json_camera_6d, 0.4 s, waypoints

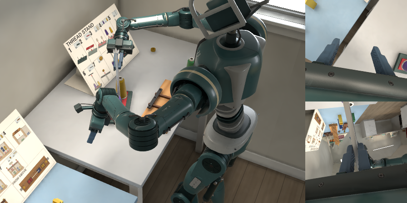R -154 -156 1830, -9 92 -37, 100 7 -6, 9. L -235 121 1611, -35 66 66, 4 -69 72, 67. Base. Camera 1404, 1 -72 -69
{"right": {"position": [-0.154, -0.156, 1.830], "rotation": [0.033, 0.373, 0.927, 0.995, 0.073, -0.065], "gripper": 0.009}, "left": {"position": [-0.235, 0.121, 1.611], "rotation": [-0.936, -0.281, -0.213, 0.043, -0.692, 0.720], "gripper": 0.067}, "base": [0.000, 0.000, 0.000]}

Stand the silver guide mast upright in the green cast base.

{"right": {"position": [-0.155, -0.148, 1.837], "rotation": [0.033, 0.374, 0.927, 0.995, 0.073, -0.065], "gripper": 0.000}, "left": {"position": [-0.235, 0.121, 1.611], "rotation": [-0.936, -0.281, -0.213, 0.044, -0.692, 0.720], "gripper": 0.067}, "base": [0.000, 0.000, 0.000]}
